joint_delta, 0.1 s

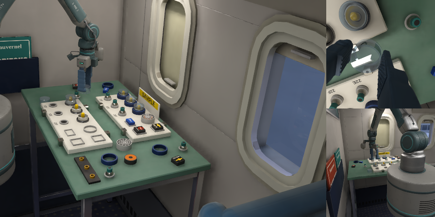R joints -19 34 110 1 36 60, 518 174 93, 0 1 -100, 66 75 1, 45. Torso joints 159. Base. Camera -18 -1403 755, 47 78 -41, 88 -47 9

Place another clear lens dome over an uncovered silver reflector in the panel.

R542454591496460461497
